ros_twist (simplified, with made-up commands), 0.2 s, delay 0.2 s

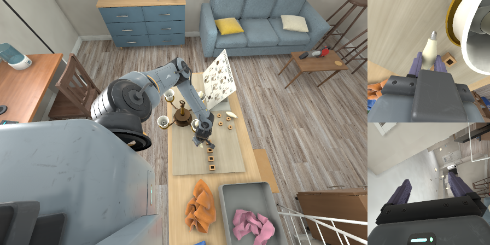R 579 -396 1560, 98 -5 18, 18 24 -95, 94. L 298 351 887, 0 1 -100, 88 48 0, 33. Base. Head 85 63. Camera 166 62 1802, 4 44 -89, 100 -9 0

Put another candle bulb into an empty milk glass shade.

right_twist: {linear: {x: 0.000, y: 0.000, z: 0.000}, angular: {x: 0.00, y: 0.00, z: 0.00}}
right_gripper: {position: 0.094}
left_twist: {linear: {x: -0.112, y: 0.069, z: 0.143}, angular: {x: 0.14, y: -0.66, z: 0.55}}
left_gripper: {position: 0.029}
cmd_vel: {linear: {x: 0.000, y: 0.000}, angular: {z: 0.00}}
head: {pan: 0.00, tilt: 0.00}
